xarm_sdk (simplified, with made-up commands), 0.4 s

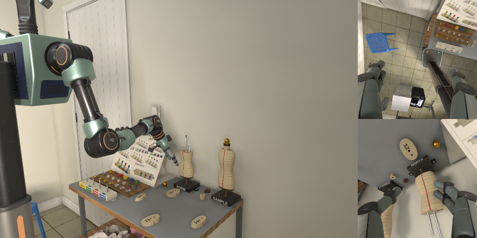R 496 -381 185, 43 -24 -87, 64 76 11, 67, tips 0 -43 145, 12 42 147, -12 42 146. L 314 326 547, 0 0 -100, 0 -100 0, 126, tips 0 75 145, 12 -74 147, -12 -74 147. Base. Camera -498 -995 591, 85 50 -16, 50 -87 -2
right.set_servo_cartesian([496.2, -381.1, 185.1, 173.1, 29.1, 136.7])
right.set_gripper_position(452)
right.move_thumb(0.0, -42.6, 145.3)
right.move_index(11.5, 41.6, 146.6)
right.move_middle(-11.5, 41.6, 146.3)
left.set_servo_cartesian([313.9, 326.4, 547.4, 180.0, 0.1, 0.0])
left.set_gripper_position(850)
left.move_thumb(0.0, 75.1, 145.4)
left.move_index(11.5, -74.1, 146.5)
left.move_middle(-11.5, -74.1, 146.5)
base.move(0.0, 0.0, 0.0)

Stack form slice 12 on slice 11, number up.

right.set_servo_cartesian([483.9, -381.6, 89.9, 172.8, 30.9, 150.2])
right.set_gripper_position(455)
right.move_thumb(0.0, -43.3, 145.3)
right.move_index(11.5, 41.9, 146.6)
right.move_middle(-11.5, 41.9, 146.3)
left.set_servo_cartesian([314.1, 326.7, 547.4, 180.0, 0.1, 0.0])
base.move(-0.1, -0.1, 0.0)
